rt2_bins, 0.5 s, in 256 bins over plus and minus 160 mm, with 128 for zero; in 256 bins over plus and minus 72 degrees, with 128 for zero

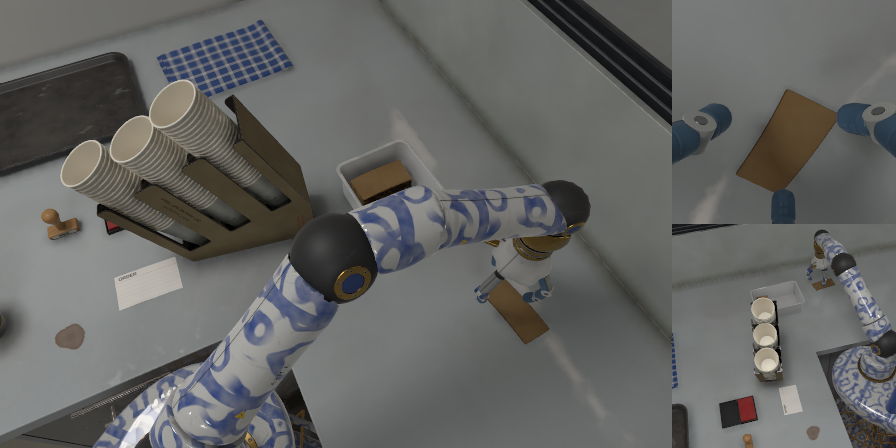R 516 -359 75, -1 0 -100, 79 -62 0, 77, tips 0 -46 146, 40 23 146, -41 23 147. Base. Camera 114 -208 831, 48 20 -86, 35 -94 -3

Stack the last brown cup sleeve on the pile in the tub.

0 132 89 88 128 128 128 105 128 125 128 130 129 128 126 129 128 128 128 128
